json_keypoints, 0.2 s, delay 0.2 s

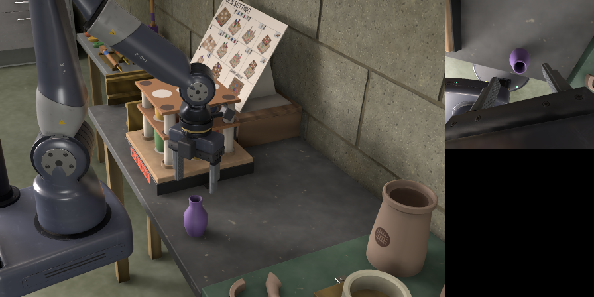R 298 -123 141, 0 1 -100, 43 -90 -1, 78. Base. Camera -187 -949 760, 48 72 -49, 84 -54 3
{"arm": {"points": [297.9, -123.7, 260.7, 276.7, -78.4, 141.0, 319.1, -166.9, 140.3]}, "base": [0.0, 0.0, 0.000]}

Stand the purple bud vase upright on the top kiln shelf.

{"arm": {"points": [297.5, -123.7, 242.0, 276.6, -79.6, 121.9, 319.1, -168.0, 122.1]}, "base": [0.0, 0.1, 0.000]}
